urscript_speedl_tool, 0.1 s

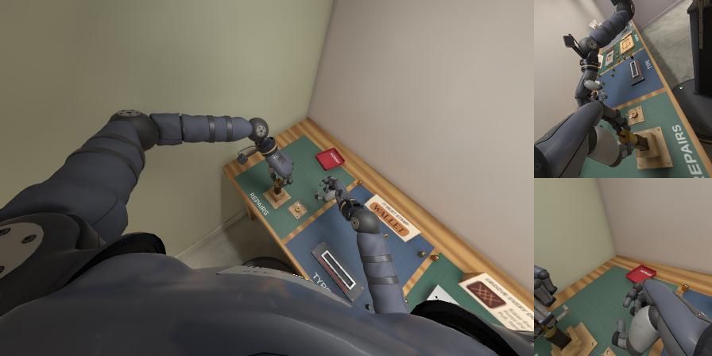R 195 614 311, -63 68 37, 50 0 86, 11, tips 17 28 107, 18 66 108, 6 43 74, -10 40 66, -22 39 60. L 44 595 333, -1 100 0, -82 -1 58, 15, tips 16 -31 124, 24 -60 125, 7 -61 125, -9 -40 59, -21 -39 53. Base. Head 12 60. Camera 734, 0 86 50, 100 0 0

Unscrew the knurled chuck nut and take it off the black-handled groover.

speedl(in_tool([0.000, 0.000, 0.000, 0.00, 0.00, 0.00]), a=5) # right
rq_move(225) # right
set_thumb([0.000, 0.000, 0.000]) # right
set_index([0.000, 0.000, 0.000]) # right
set_middle([0.000, 0.000, 0.000]) # right
set_ring([0.000, 0.000, 0.000]) # right
set_little([0.000, 0.000, 0.000]) # right
speedl(in_tool([0.000, 0.000, 0.000, 0.01, 0.05, -1.28]), a=5) # left
rq_move(253) # left
set_thumb([0.000, 0.000, 0.000]) # left
set_index([0.000, 0.000, 0.000]) # left
set_middle([0.000, 0.000, 0.000]) # left
set_ring([0.000, 0.000, 0.000]) # left
set_little([0.000, 0.000, 0.000]) # left
set_base([0.000, 0.000, 0.00])
set_head([0.00, 0.00])
